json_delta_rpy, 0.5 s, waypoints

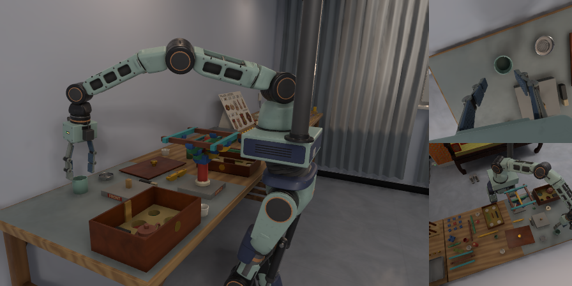R 627 367 894, 12 -1 -99, -4 -100 0, 75. Base. Camera -245 1054 1273, 43 -87 -25, -89 -45 3

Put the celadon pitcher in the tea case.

{"arm": {"position": {"x": 32.3, "y": -16.3, "z": -4.5}, "rotation": {"roll": 0.0, "pitch": -0.9, "yaw": -0.1}}, "base": {"forward": 0.3, "left": -0.5, "turn_left": 0.0}}
